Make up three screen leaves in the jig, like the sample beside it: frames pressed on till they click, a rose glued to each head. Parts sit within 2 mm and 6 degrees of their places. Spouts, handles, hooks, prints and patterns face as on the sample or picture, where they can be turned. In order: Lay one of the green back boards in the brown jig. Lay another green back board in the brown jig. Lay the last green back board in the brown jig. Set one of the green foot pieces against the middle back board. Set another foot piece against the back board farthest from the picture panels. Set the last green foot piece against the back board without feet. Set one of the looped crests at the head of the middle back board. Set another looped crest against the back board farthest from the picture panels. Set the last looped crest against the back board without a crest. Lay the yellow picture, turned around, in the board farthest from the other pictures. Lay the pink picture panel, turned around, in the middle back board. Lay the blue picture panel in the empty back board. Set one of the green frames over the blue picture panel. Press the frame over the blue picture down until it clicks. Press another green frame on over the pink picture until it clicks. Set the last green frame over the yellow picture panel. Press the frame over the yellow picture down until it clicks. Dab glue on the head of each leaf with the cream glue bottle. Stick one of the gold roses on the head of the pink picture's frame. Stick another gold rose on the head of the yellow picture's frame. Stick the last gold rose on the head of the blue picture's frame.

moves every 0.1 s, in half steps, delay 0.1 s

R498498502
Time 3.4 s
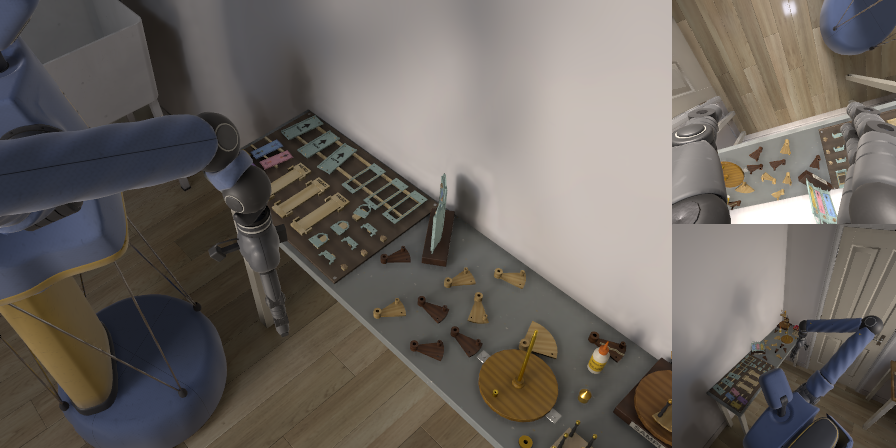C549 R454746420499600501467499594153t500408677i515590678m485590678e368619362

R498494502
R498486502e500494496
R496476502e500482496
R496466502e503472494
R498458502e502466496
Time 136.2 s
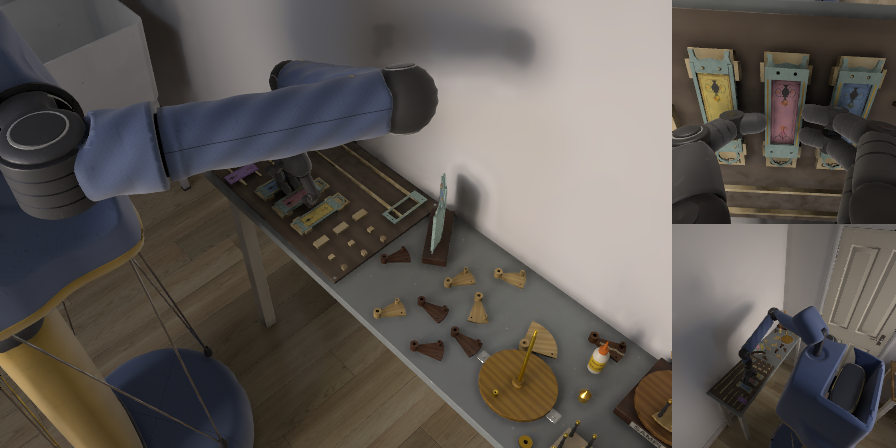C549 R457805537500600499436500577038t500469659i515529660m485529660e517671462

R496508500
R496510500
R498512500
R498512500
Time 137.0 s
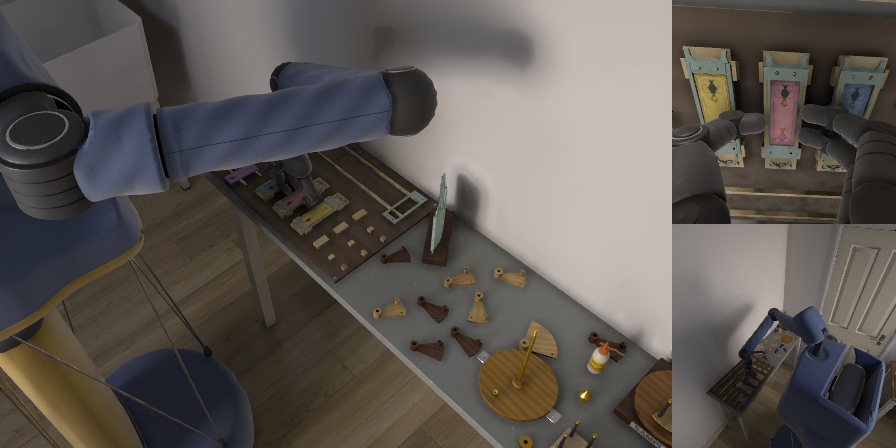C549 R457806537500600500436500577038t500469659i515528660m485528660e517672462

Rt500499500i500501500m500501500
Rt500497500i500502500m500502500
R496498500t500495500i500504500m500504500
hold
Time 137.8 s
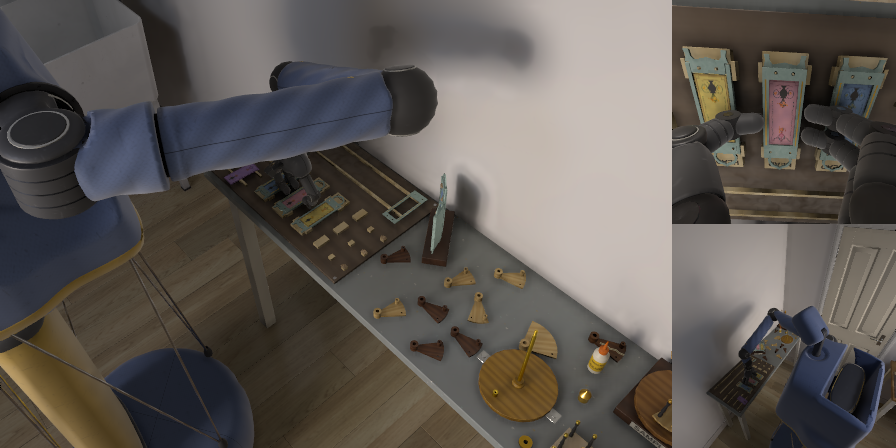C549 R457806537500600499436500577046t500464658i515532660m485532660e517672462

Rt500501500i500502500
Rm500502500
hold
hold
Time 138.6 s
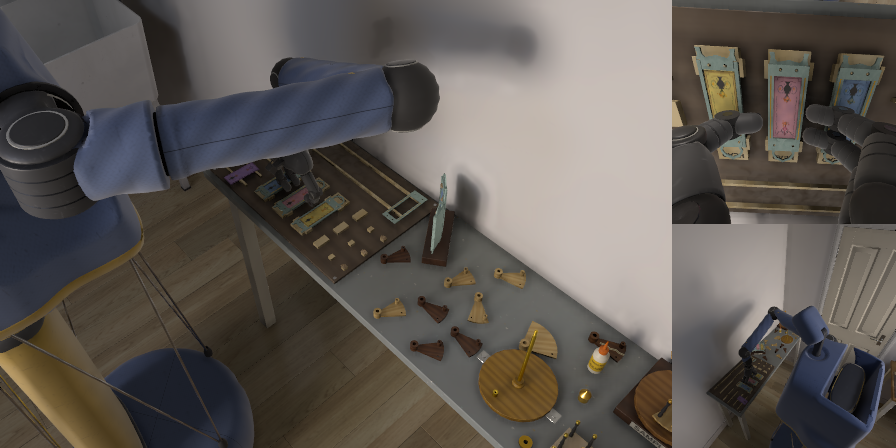C549 R458803536500600500436500577048t500464659i515534660m485534660e517669461

R576474487500498500500
R588480484
R595486483e515478441
R597490483e512480447
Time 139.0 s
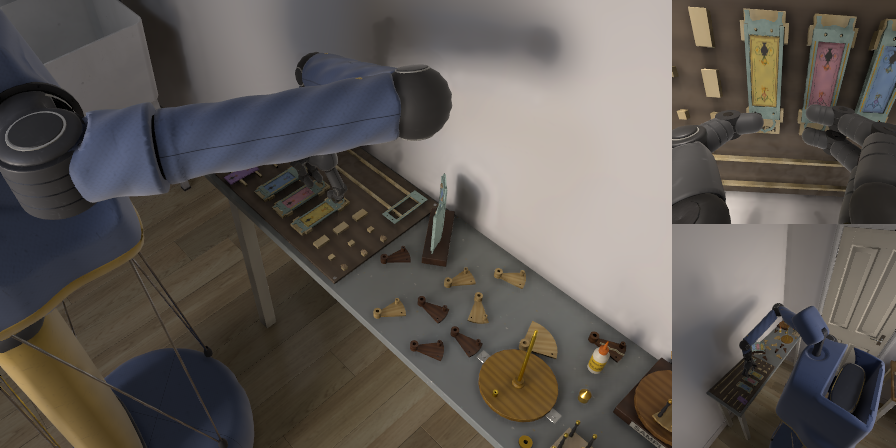C549 R473798534500600500435500576047t500465659i515534660m485533660e520664450

R596492485
R597494483
R597496483
R595500483e506492466
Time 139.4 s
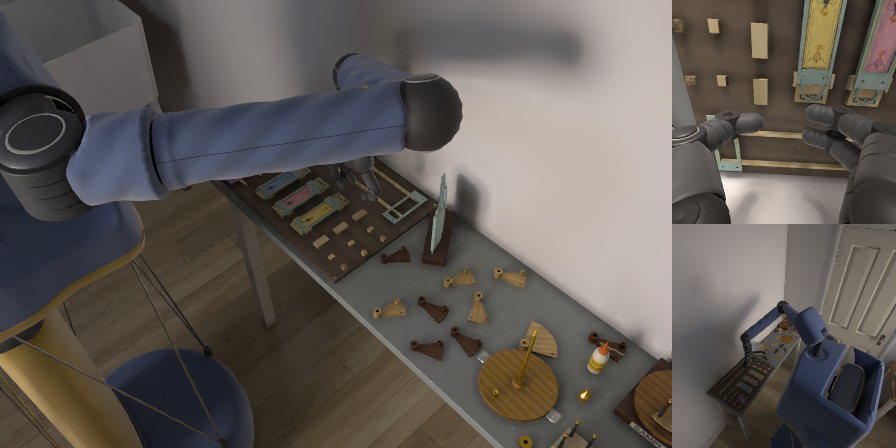C549 R498797530500600500435500576047t500465659i515534660m485533660e523660439

R595504483500498498500
R590506485
R578512487
R564512489
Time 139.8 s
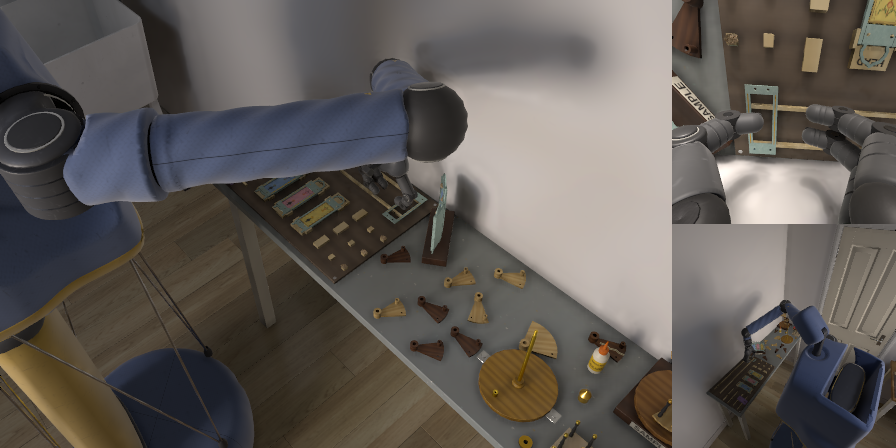C549 R518799526500600500434500576047t500465659i515534660m485533660e524659433

R539516495
R518518498
R502512498
hold
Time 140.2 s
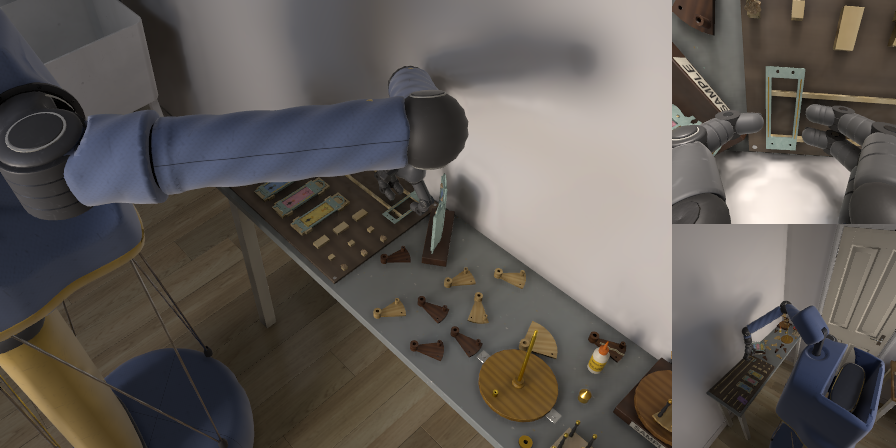C549 R526803525500600500434500575047t500465659i515534660m485533660e524662431

hold
hold
R498504502e499504508
R498512502e499508510
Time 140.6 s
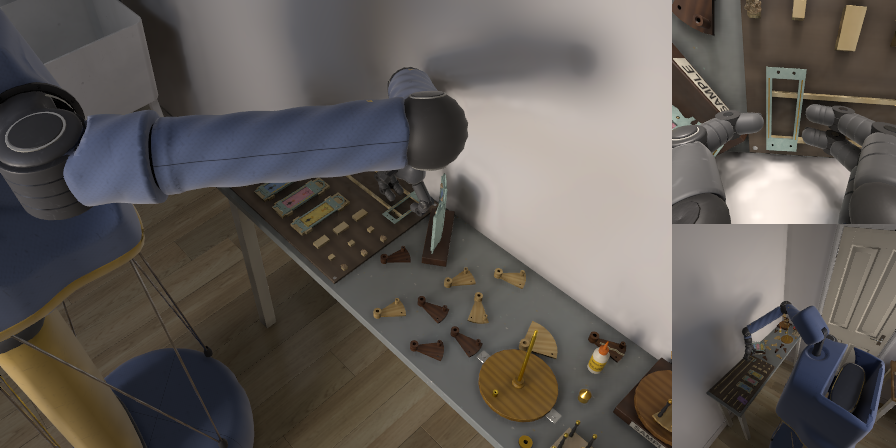C549 R526803525500600500434500576047t500465659i515534660m485533660e524662431

R498514502
R498510500
R498504500
R496502500
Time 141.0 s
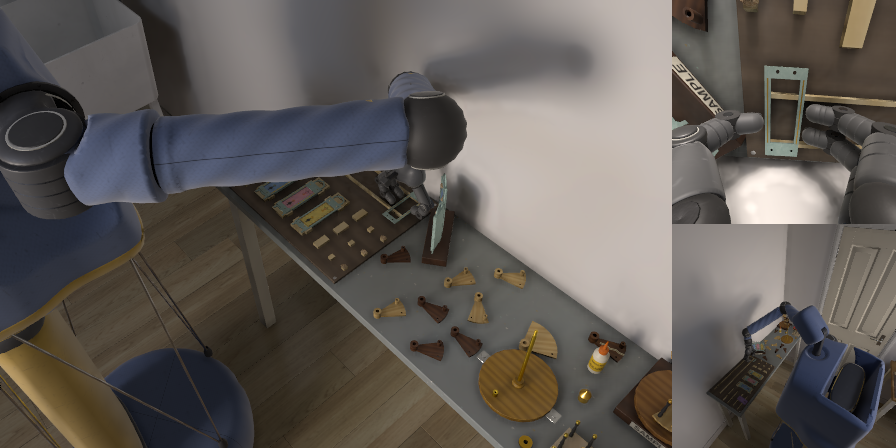C549 R526806525500600500434500576047t500465659i515534660m485533660e524663432

hold
Rt500503500i500496500m500496500
Rt500504500i500495500m500495500
Ri500495500m500495500
Rt500506500i500495500m500495500
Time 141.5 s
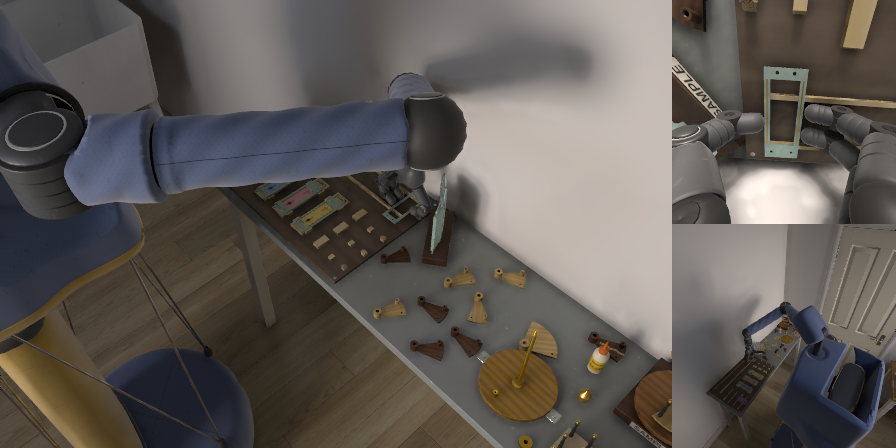C549 R526807525500600500434500576042t500467659i515531660m485531660e524664432

Ri500495500m500495500
Rt500500499i500499500m500499500
Rt500502498i500498499m500498499
Rt500504497i500497498m500497498
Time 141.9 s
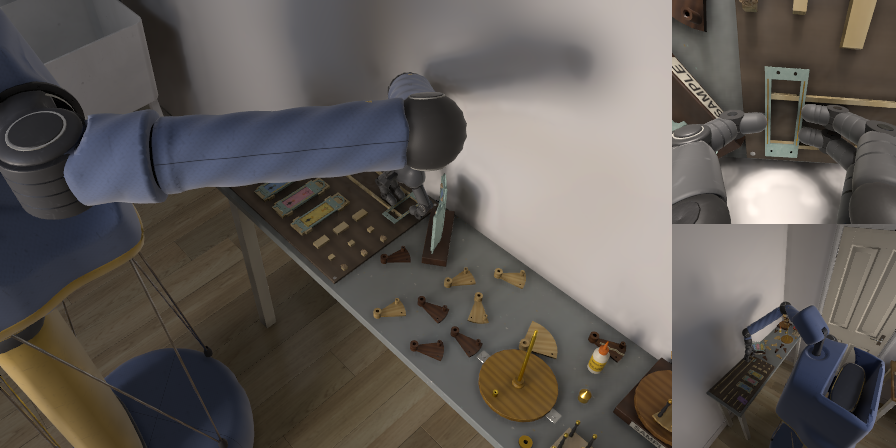C549 R526807525500600500434500576038t500469660i515529661m485529661e524664432

R498496500t500504498
R496486500t500505499m500496499
R492474499
R472470499
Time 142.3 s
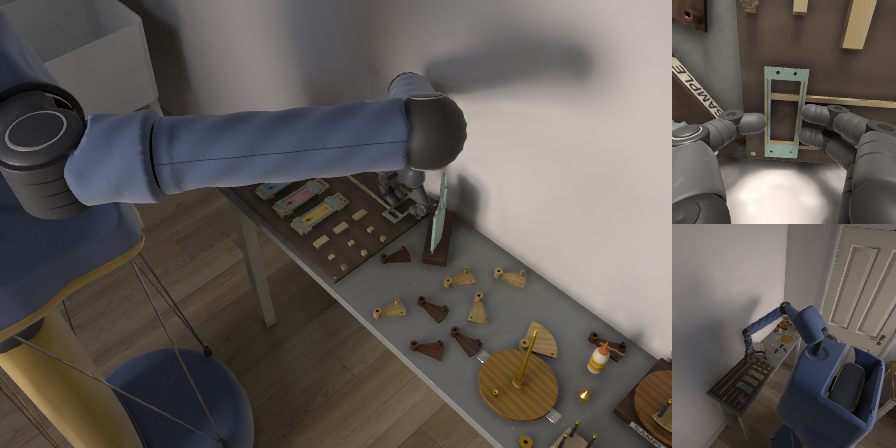C549 R526806525500600500434500576038t500468659i515529660m485529660e524663432

R450470498
R426474497e502488502
R412480496
R402488496
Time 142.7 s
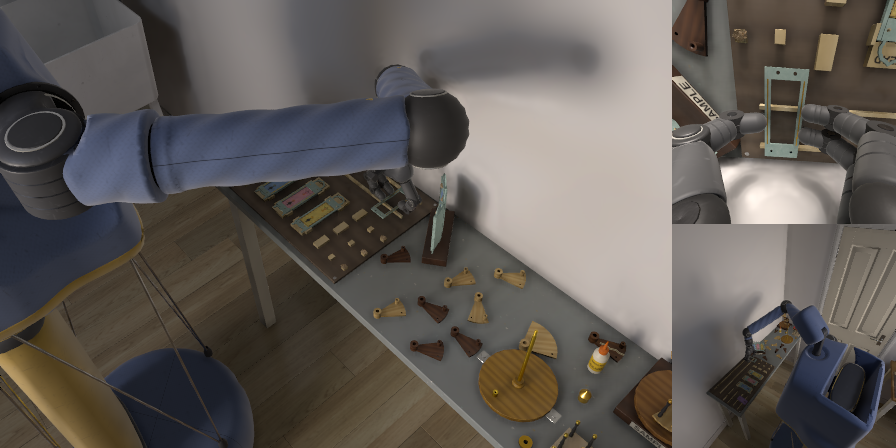C549 R519801525501600500435500576038t500468659i515529660m485528660e524660430

R400492494
R400496494
R400498494e497508522
R400502496500502502500e497510526
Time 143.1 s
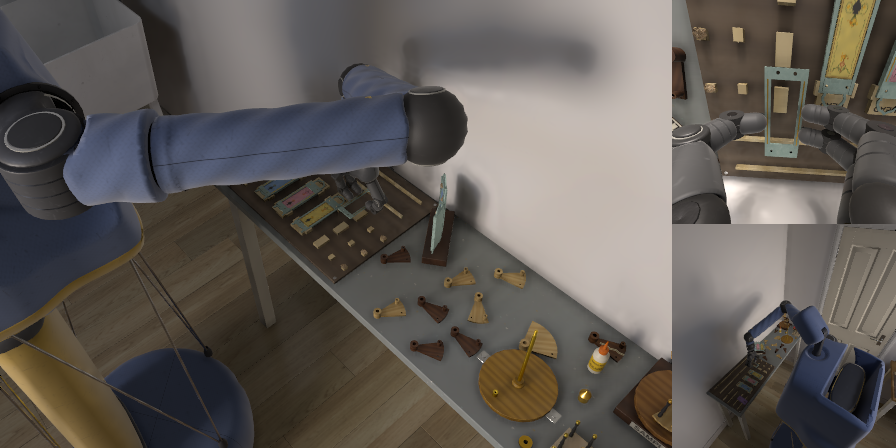C549 R496799523501600500435500576038t500468659i515529660m485528660e524661432

R406506497e497516526
R418512496e495524528
R434512496e495518526
R458516497e496522514
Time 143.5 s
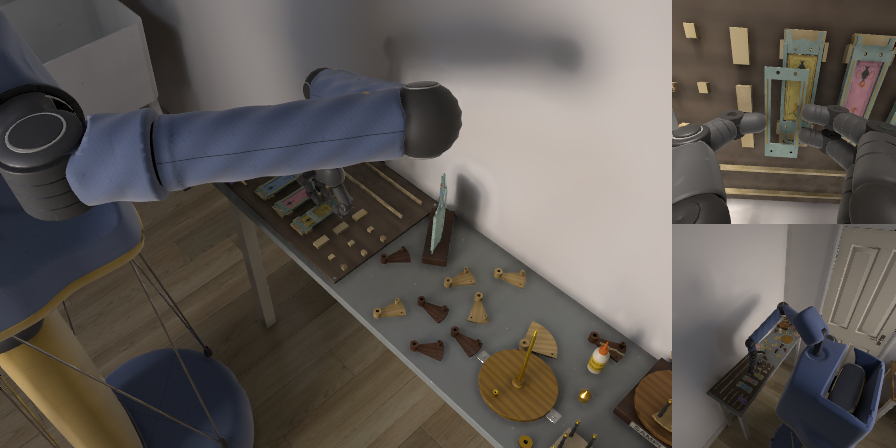C549 R476800522500600500435500576038t500468659i515529660m485528660e523664439

R476520497e497524506
R492512499
hold
hold
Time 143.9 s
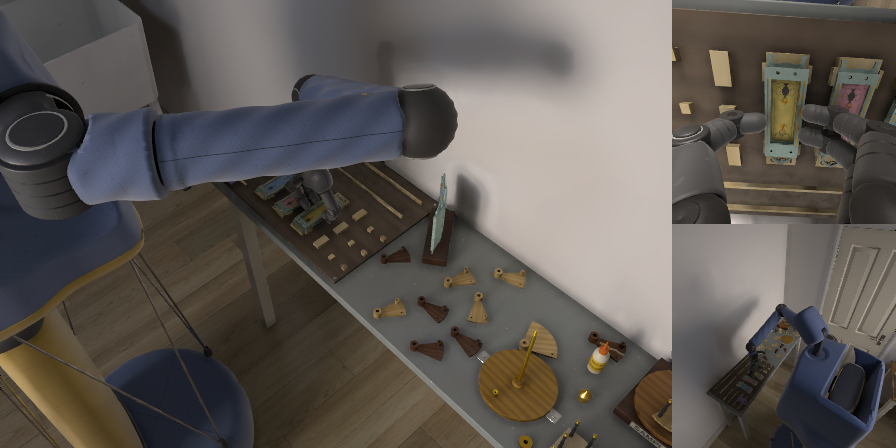C549 R470804521500600500435500576038t500468659i515529660m485528660e522667442

hold
R496500502
R498504502500498500500
R498504502
R498504500
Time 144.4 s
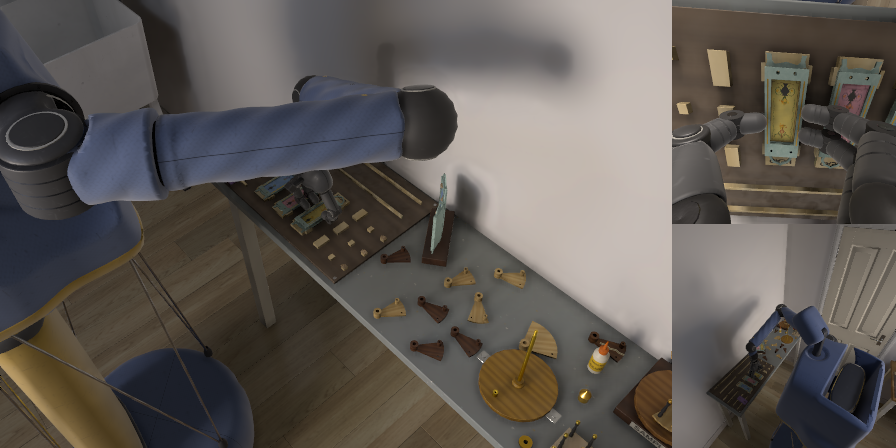C549 R470805522500600500435500576038t500468659i515529660m485528660e522668442

R498506500
R498508500
R498510500
R498512500
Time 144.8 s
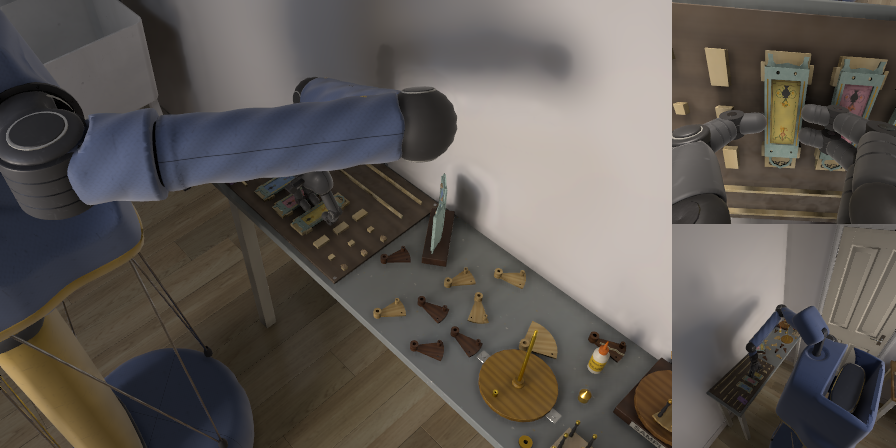C549 R470806522500600500435500576038t500469659i515528660m485528660e522669442

hold
hold
R498504500
R498498498t500503499i500498500m500498500
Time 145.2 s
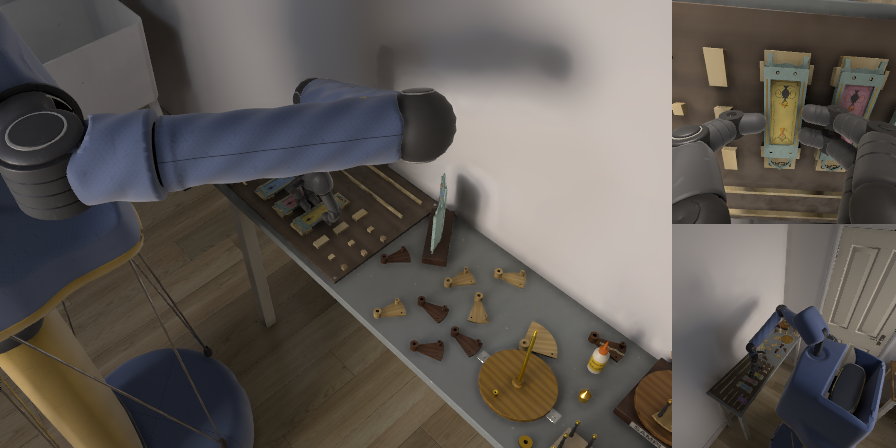C549 R470806522500600500435500576038t500468658i515528659m485528660e522669442

R498498498t500501500i500499500m500499500
R498498500t500499500i500501500m500501500
Rt500497500i500502500m500502500
Rt500496500i500504500m500504500
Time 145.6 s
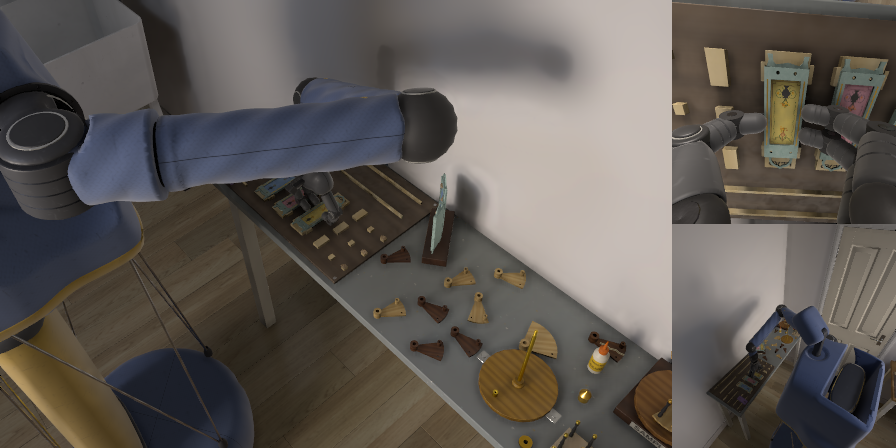C549 R470806522500600500435500576038t500468659i515529659m485528660e522669442

Rt500496500
Rt500498500i500503500m500504500
Ri500502500
hold
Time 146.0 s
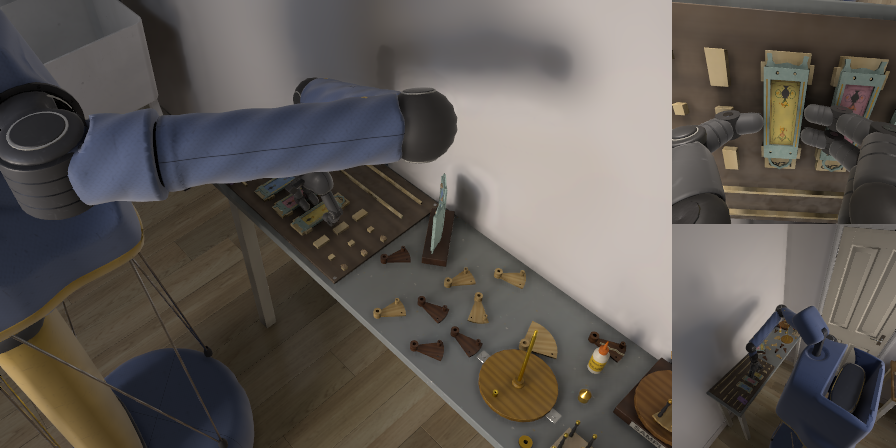C549 R470806522500600500435500576046t500464659i515532660m485532660e522669442

hold
R496490500t500500501i500499500m500499500
R496482500t500502500i500498500m500498500
Rt500507500i500493500m500493500
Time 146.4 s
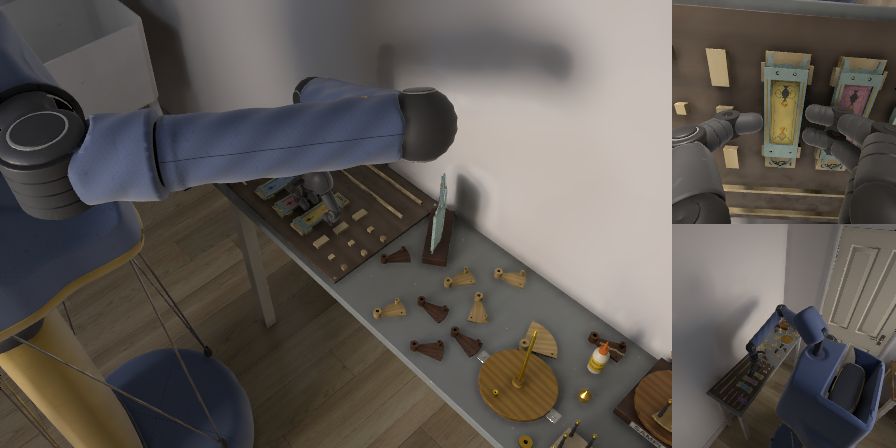C549 R470805522500600500435500576047t500464659i515533660m485533660e522669442

Rt500511499i500489500m500488500
Rt500512499i500489500m500489500
Rt500501499i500501500m500500499
Rt500499500i500498500m500498500
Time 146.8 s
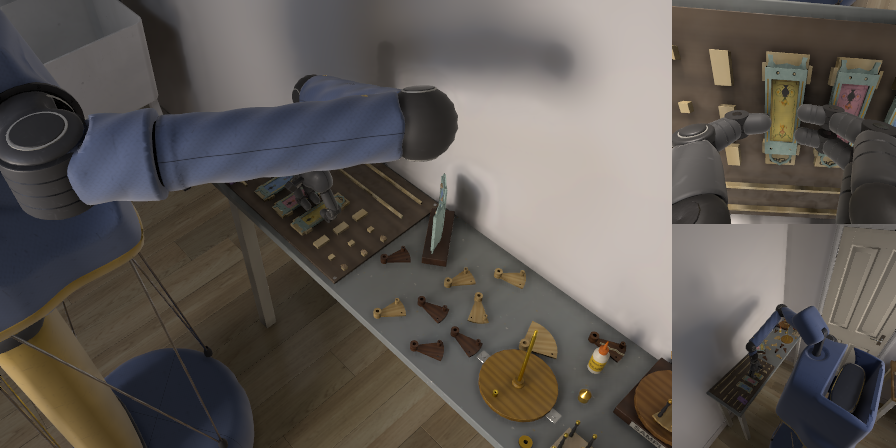C549 R470804522500600500435500576025t500475658i515523660m485523660e522668442

Rt500500501i500498500m500498500
hold
Rt500505500m500497500
Rt500502499
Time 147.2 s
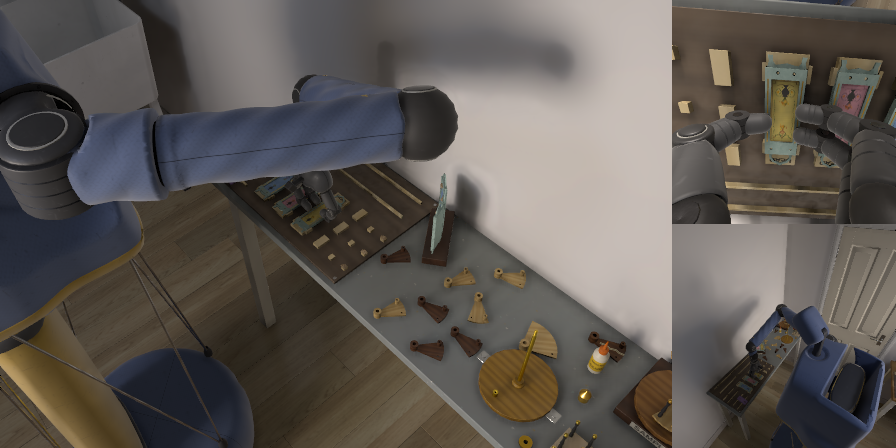C549 R470804522500600500435500576025t500474659i515522660m485522660e522668442

Rt500503499
Rt500501499i500499500m500499500
Rt500502499i500498499m500498499
R498504500t500500501i500500501m500499500
R498510500t500502500i500499500m500498500
R498516502t500500501i500500501m500501501
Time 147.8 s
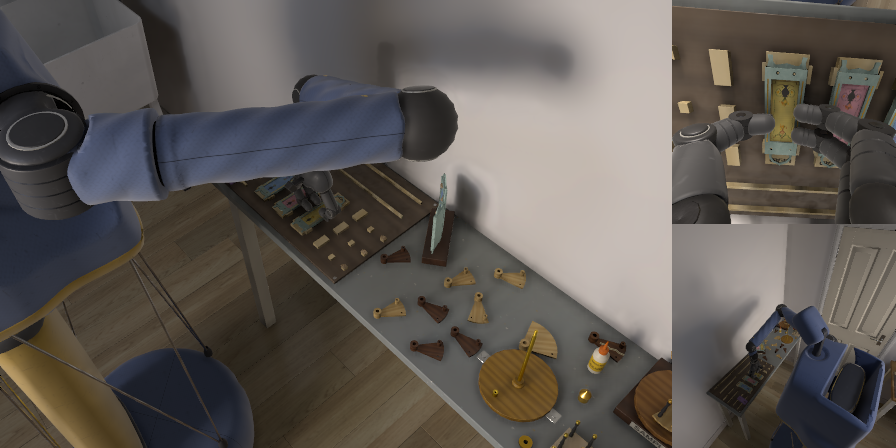C549 R470805521500600500435500576019t500478658i515520659m485519659e522668442

R498518502
R498524500i500501501e497512506
R498528500e498518504
Rt500500502m500503502e498520502
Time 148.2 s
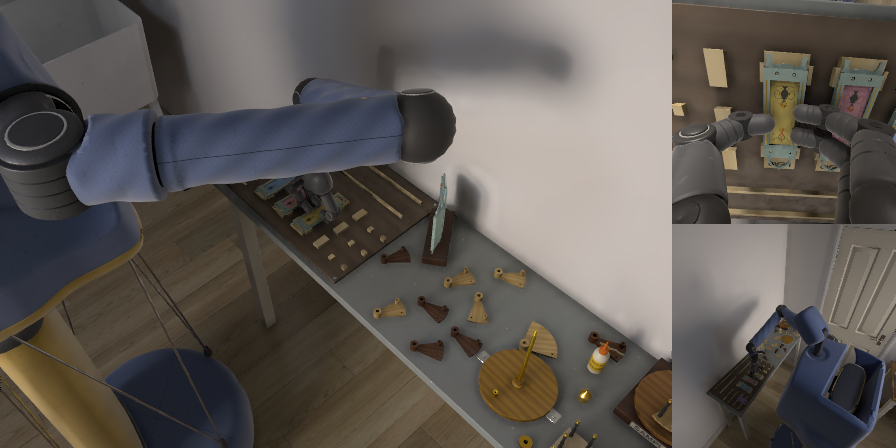C549 R470806522500600500435500576019t500478657i515519658m485518658e522669442

Rt500500502i500503503
R498514498t500499503m500504503
R498502498t500496503i500505503m500506503
R498492500t500488502i500513502m500514502
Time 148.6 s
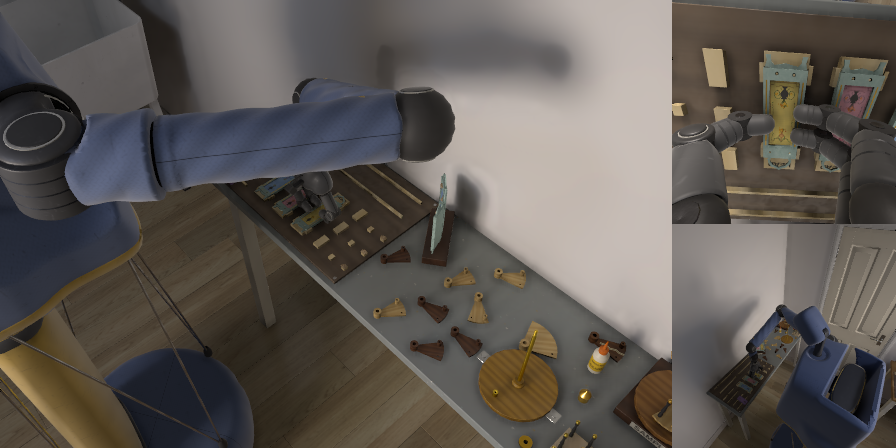C549 R470806522500600500435500576019t500478656i515520658m485519658e522669442

R498482500t500486502i500515502m500516502
R496484500t500487501i500513501m500513501
R496490500t500495500i500505500m500505500
R496496500t500499500i500501500
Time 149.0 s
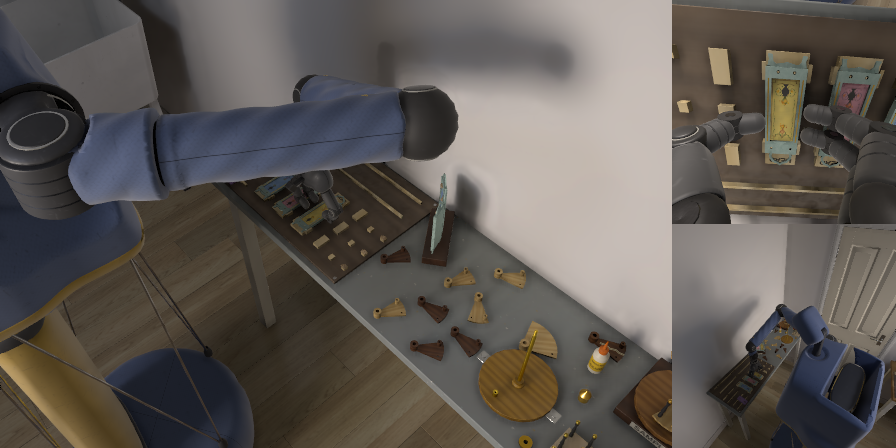C549 R470804522500600500435500576045t500466659i515533660m485533660e522668442

Ri500499500m500499500
R498496500t500501500
R495484495
R491468487500502498500
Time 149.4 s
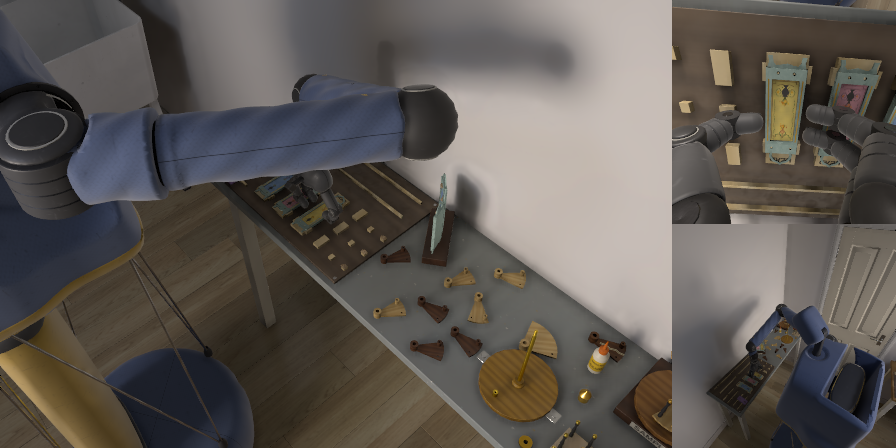C549 R470804521500600500435500576047t500464659i515534660m485534660e522667442

R494456469502506496500
R502450450505510495500
R520450432505518493500e512464419
R539454424507522489500e508464400
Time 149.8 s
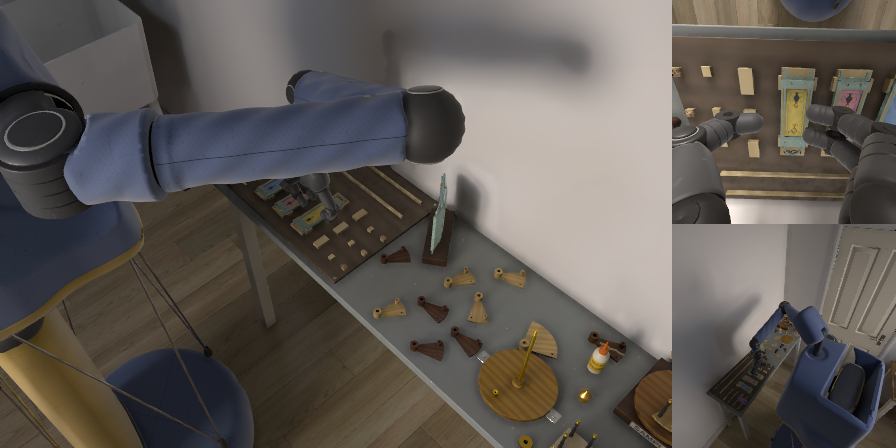C549 R470795515502600502438500578047t500465659i515534660m485534660e523662434

R552460422508524487500e505472392
R560466422508526487500e500476385
R565472425506528487500
R567480427504528486500
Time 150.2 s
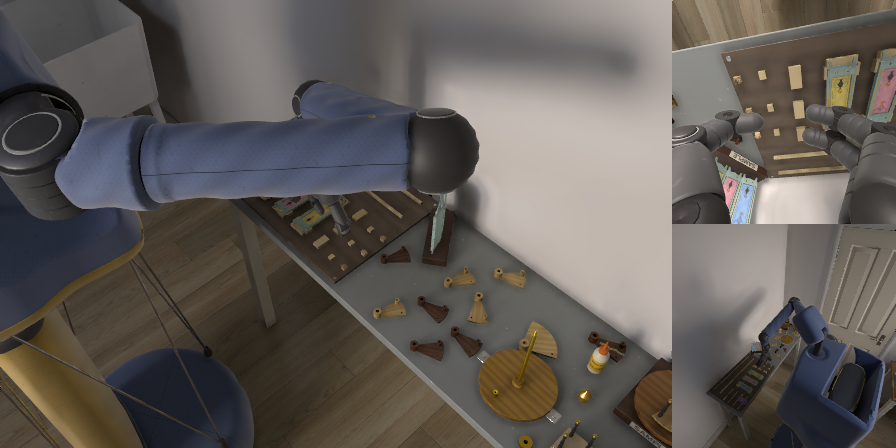C549 R483786496513599507455499589047t500465659i515534660m485534660e524655412

R571480430504526484500e487488402
R573482430504526484500e485492406
R575484432504528482500e484494416
R574486434502528482500e483494425
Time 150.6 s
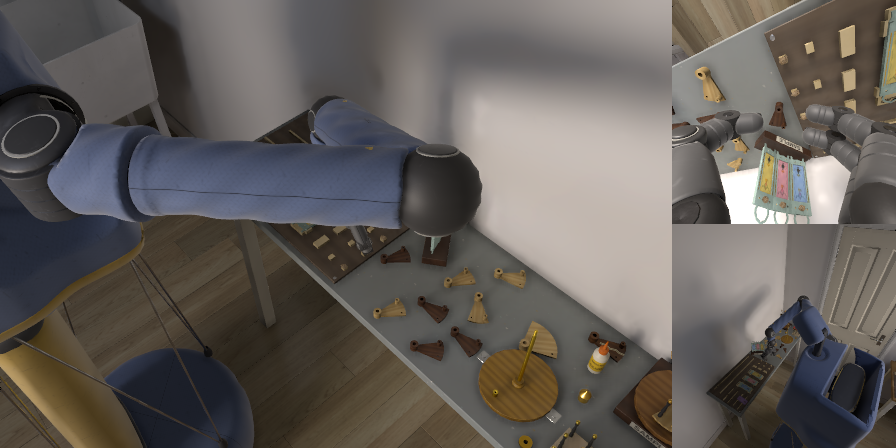C549 R500783481525597507475500597047t500465659i515534660m485534660e522653390

R574490434502526484500e482500429
R578488435500526484500
R580490437500528482500
R580494439500528482500
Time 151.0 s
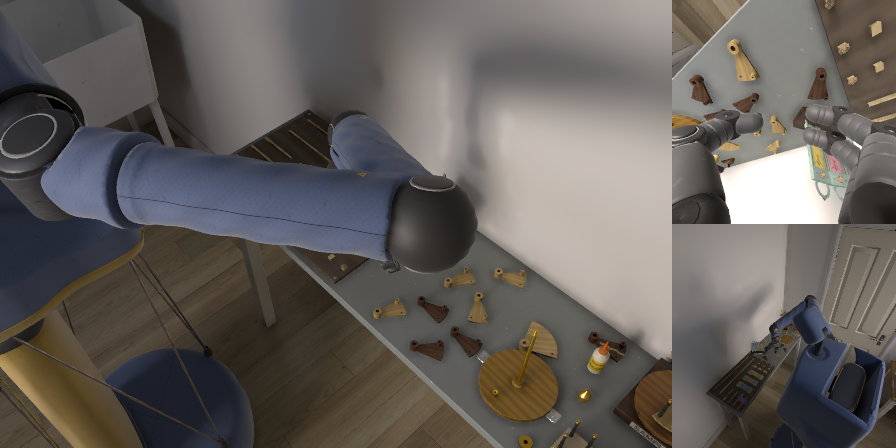C549 R515781468535594503492500600047t500465659i515534660m485534660e518651375

R580494441498526482500e488500466
R580494441498526482500e491496475
R581494443496528483500
R583494443496528483500
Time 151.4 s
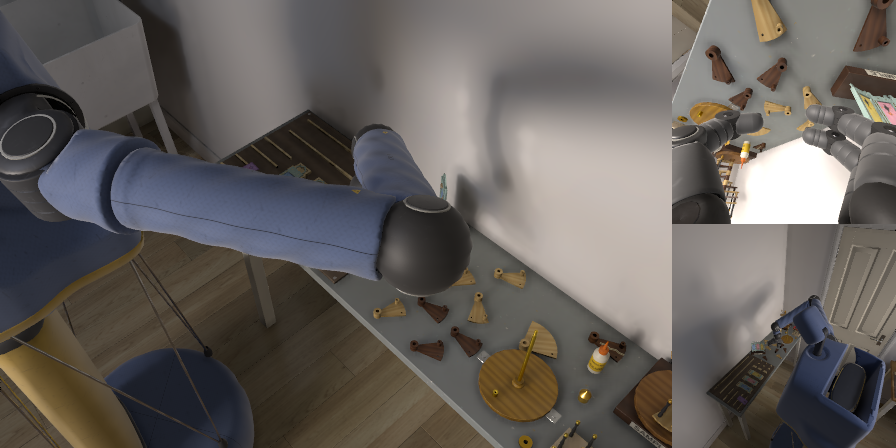C549 R536780453547588493515500599047t500465659i515534660m485534660e515651367

R583498445496526483500
R585498446494526483500e502504504
R587498448494526483500e508502517
R587500450494526483500e508504519
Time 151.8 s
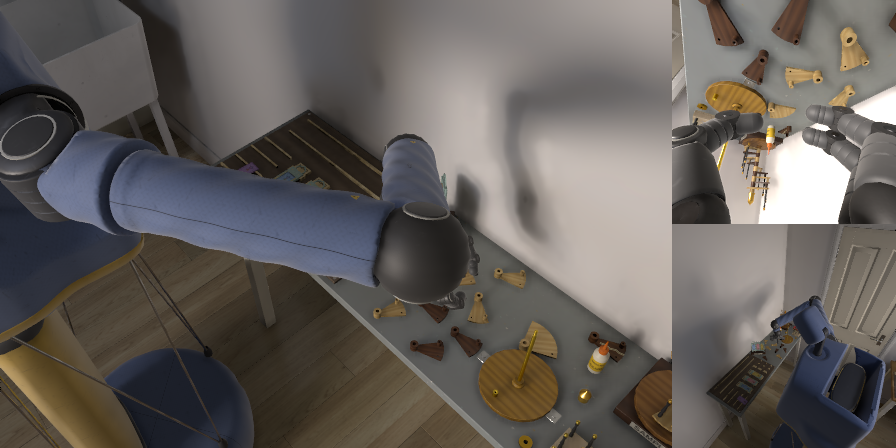C549 R555780440553582480535500594047t500465659i515534660m485534660e514652365

R588500452492526483500
R590502454492526485500
R590504456492526485500
R592508459489524487500e518516552
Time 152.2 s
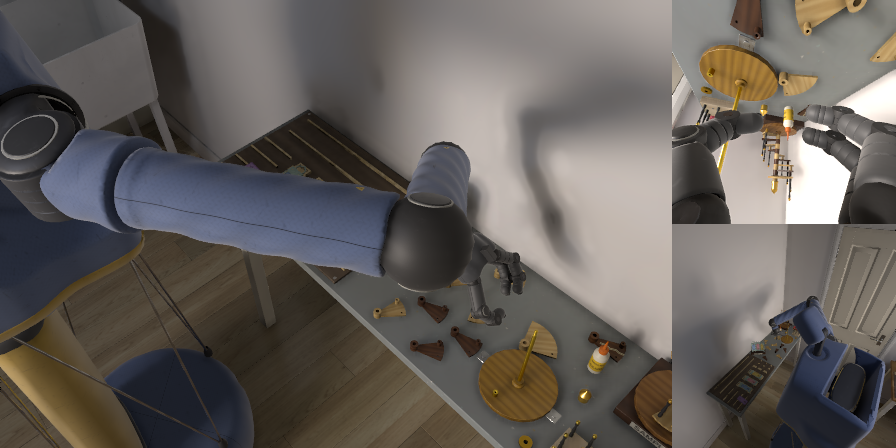C549 R572781430556576467550500586047t500465659i515534660m485534660e516653370

R593510465489524487500e519520563
R592510471491524487500e520526567
R585514480491520489500
R573514493493514491500
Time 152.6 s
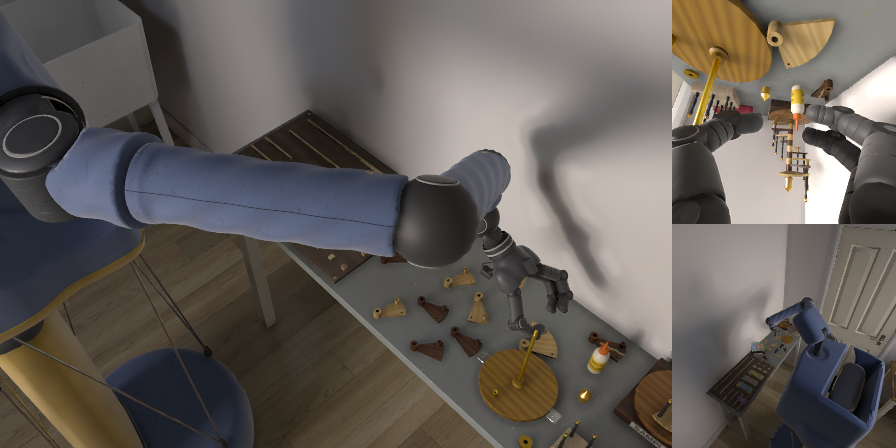C549 R595784420555568450567500574047t500465659i515534660m485534660e520657381

R554516504497508494500
R537514512498504496500
R517506510
R503498506
